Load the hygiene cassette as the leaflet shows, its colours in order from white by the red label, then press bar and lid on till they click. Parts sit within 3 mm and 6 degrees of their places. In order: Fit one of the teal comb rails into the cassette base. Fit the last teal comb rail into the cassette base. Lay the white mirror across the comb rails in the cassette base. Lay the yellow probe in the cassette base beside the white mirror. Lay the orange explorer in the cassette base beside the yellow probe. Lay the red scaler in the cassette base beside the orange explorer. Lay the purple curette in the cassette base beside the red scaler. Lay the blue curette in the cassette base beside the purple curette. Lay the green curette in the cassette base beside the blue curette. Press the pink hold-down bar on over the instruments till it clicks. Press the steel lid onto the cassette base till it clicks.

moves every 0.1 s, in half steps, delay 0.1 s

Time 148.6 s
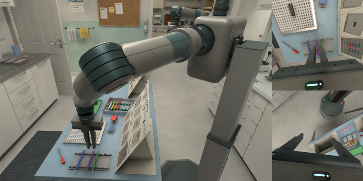C529 R575578574500600500434500425128e651523610 L450660386500600501600500496015e488537334

L499528479
L500516494
L504510499
hold
L503500500
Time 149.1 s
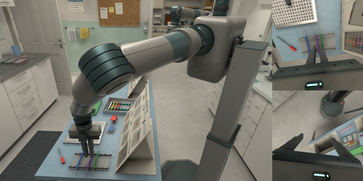C529 R575578574500600500434500425128e651523610 L449665382500600500600500496015e488538334

hold
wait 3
L504496504
hold
hold
hold
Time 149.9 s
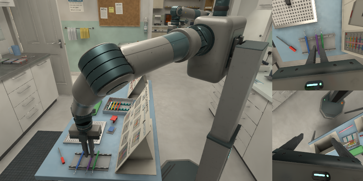C529 R575578574500600500434500425128e651523610 L449665382500600500600500496015e487538335

hold
L503514500
L503530500
L503538500
L501534499
L503524500
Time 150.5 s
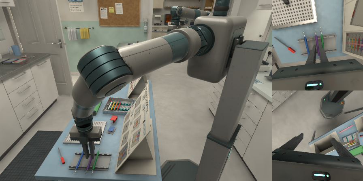C529 R575578574500600500434500425128e651523610 L449670382500600500600500497015e485541337

L503514500
hold
hold
hold
L503498500500500500485
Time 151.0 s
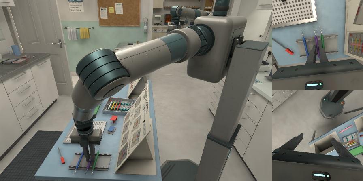C529 R575578574500600500434500425128e651523610 L449673382500600500600500497015e485542337

hold
hold
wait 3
L503474500
L503450503
L507424524
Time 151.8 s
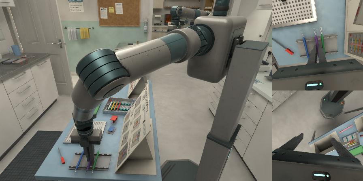C529 R575578574500600500434500425128e651523610 L449671382500600500600500496008e486540336

L514414551
L523420582
L530434609
L533452626499502499500
L534466633
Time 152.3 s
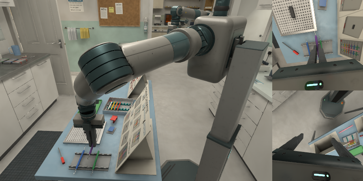C529 R575578574500600500434500425128e651523610 L453656396500600500600500496008e485539337

L534474636500504500500
L536478637e439546572
L537482636500504500500
L536482637500504500500
L536486637
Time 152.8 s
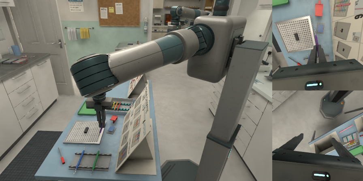C529 R575578574500600500434500425128e651522610 L459651425500600500600500494008e473549351

L536486637500504500500
L534488638
L536490637503504500500e448542623
L536494637
L536496637501504501500
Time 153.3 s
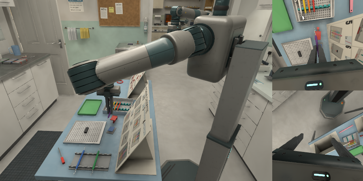C529 R575578574500600500434500425128e651522610 L466649454500600500600500492008e461559375

L536502637
L534508638500504500500
L534516636
L534524633
L533538623501502501500e503540633
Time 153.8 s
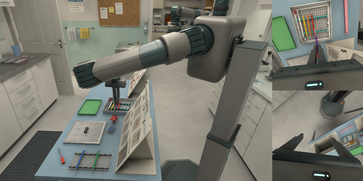C529 R575578574500600500434500425128e651522610 L472651483501600499599499489008e456568404

L530550609
L522562581
L514568551
L507556524
L503538508
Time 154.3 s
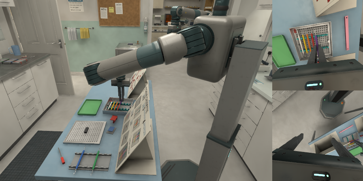C529 R576578574500600500434500425128e651522610 L477662502500600499599500489008e459576422

L500520500
L500512497
L501504499
hold
hold
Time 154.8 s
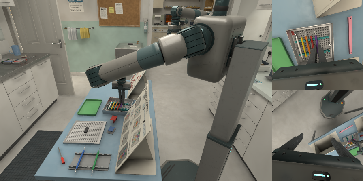C529 R576578574500600500434500425128e651522610 L477667503500600500599500489008e460578422

hold
hold
hold
L501498496
L500498494
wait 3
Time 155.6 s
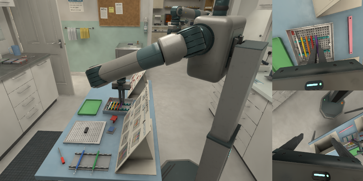C529 R576578574500600500434500425128e651522610 L477667503500600500599500489008e460578422

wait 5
L500514497
L500528497
L500534497
L501528499
L501520499
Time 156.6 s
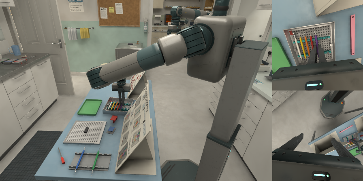C529 R576578574500600500434500425128e651522610 L477671503500600500599500489008e461580422

L501512499500500500510
L501506499500500500505
hold
hold
hold
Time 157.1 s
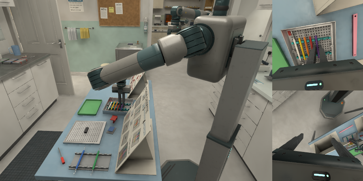C529 R576578574500600500434500425128e651522610 L477673503500600500599500489013e461581423

hold
L501474499
L500450494
L493426476
L484418451500500500505
L473428417500498500500
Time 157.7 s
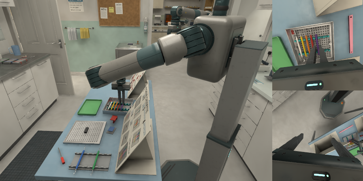C529 R576578574500600500434500425128e651522610 L476664500500600500599500489014e459576418

L464446391e484450394
L457468373
L456482366499498499500
L454490364499496499500
L456496366
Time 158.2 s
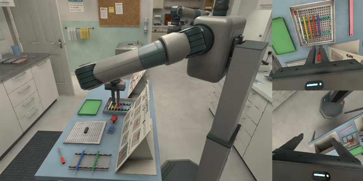C529 R576578574500600500434500425128e651522610 L468656478500600500599500490018e457568399

L456498363
L457498364500498500500
L454498364
L456498366500496500500
L454498364
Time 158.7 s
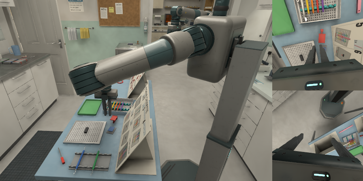C529 R575578574500600500434500425128e651522610 L458656447500600500600500492018e465558367

L454498364500496500497
L456498363
L456498366
L457498364499498501500
L456498366
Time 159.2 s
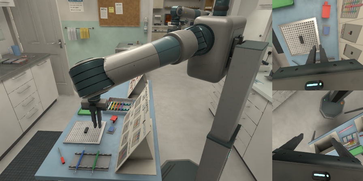C529 R575578574500600500434500425128e651523610 L448656418500600501600500494015e476548348

L457500367499496501500
L457502373
L461508380
L464514388500498500500
L470528405
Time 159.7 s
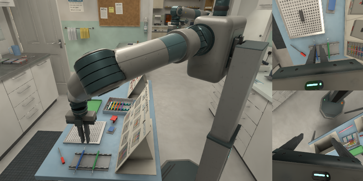C529 R575578574500600500434500425128e651523610 L440657394500600500600500495015e483542339

L477536427
L486536455
L496528479
L500516494
L503508500
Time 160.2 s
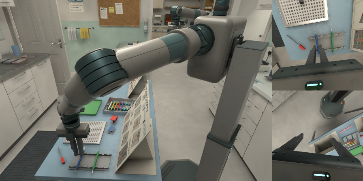C529 R575578574500600500434500425128e651523610 L436665382501600500600499496015e484541338

hold
L503500500
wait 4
L504498501
L506498503
hold
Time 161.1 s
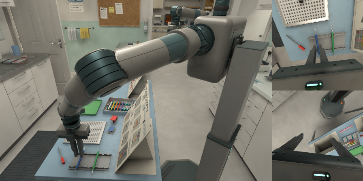C529 R575578574500600500434500425128e651523610 L436665382500600500600500496015e483542339

hold
hold
L501512501
L501528501
L503536500
L501532499
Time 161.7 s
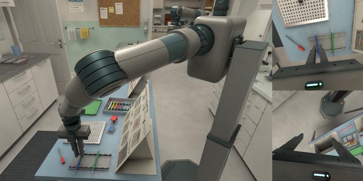C529 R575578574500600500434500425128e651523610 L436667383500600500600500496015e483543339

L501522499
L501514499
hold
hold
hold
